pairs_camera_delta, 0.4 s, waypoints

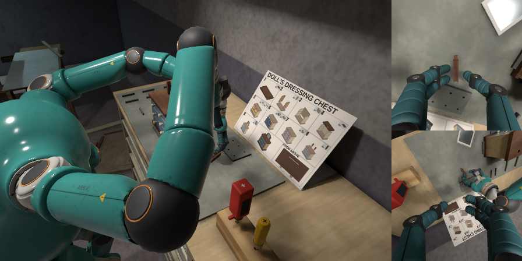R 53 -38 650, 22 50 84, -21 -82 54, 32, tips 0 -25 146, 12 24 147, -12 24 147. L 66 62 933, -6 84 55, -70 -42 57, 24, tips 0 21 146, 12 -20 147, -12 -20 146. Base. Camera 689, 0 -80 -60

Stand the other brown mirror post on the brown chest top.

R: position x=+4 y=+9 z=+13 rotation rx=-1.8 ry=-0.1 rz=-2.2 grip=+1 thumb thumb_x=+0 thumb_y=+0 thumb_z=+0 index index_x=+0 index_y=+1 index_z=+0 middle middle_x=+0 middle_y=+1 middle_z=+0 | L: position x=-1 y=+31 z=+21 rotation rx=+0.0 ry=-2.8 rz=-2.0 grip=+1 thumb thumb_x=+0 thumb_y=+0 thumb_z=+0 index index_x=+0 index_y=+1 index_z=+0 middle middle_x=+0 middle_y=+0 middle_z=+0 | base forward=+0 left=+0 turn_left=+0.0
